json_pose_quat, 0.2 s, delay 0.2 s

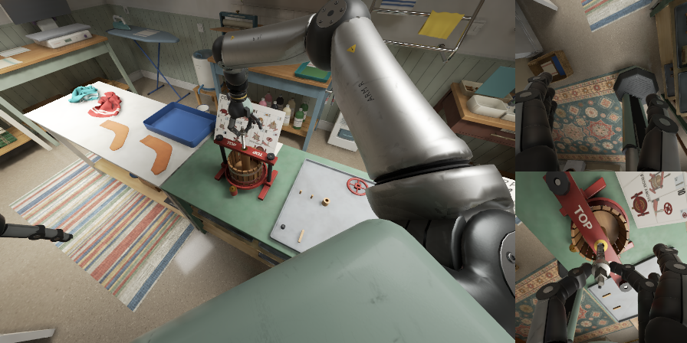R 684 -215 1127, 0 -1 -100, 22 -98 1, 21, tips 0 -21 145, 23 78 145, 0 18 146, -23 78 145. L 406 380 1217, -6 20 -98, 23 -95 -21, 126, tips 0 76 145, 23 -74 147, 0 -74 147, -23 -74 147. Base. Head -24 52. Camera 140 -44 1596, 55 -24 -80, -41 -91 0
{"right": {"position": [0.684, -0.215, 1.127], "rotation": [0.007, 0.994, 0.109, -0.001], "gripper": 0.021, "thumb": [0.000, -0.021, 0.145], "index": [0.023, 0.078, 0.145], "middle": [0.000, 0.018, 0.146], "ring": [-0.023, 0.078, 0.145]}, "left": {"position": [0.406, 0.380, 1.217], "rotation": [0.104, -0.987, -0.120, 0.017], "gripper": 0.126, "thumb": [0.000, 0.076, 0.145], "index": [0.023, -0.074, 0.147], "middle": [0.000, -0.074, 0.147], "ring": [-0.023, -0.074, 0.147]}, "base": [0.000, 0.000, 0.000], "head": [-0.418, 0.907]}

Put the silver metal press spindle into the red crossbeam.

{"right": {"position": [0.683, -0.216, 1.125], "gripper": 0.007, "thumb": [0.000, -0.004, 0.138], "middle": [0.000, -0.007, 0.135]}}
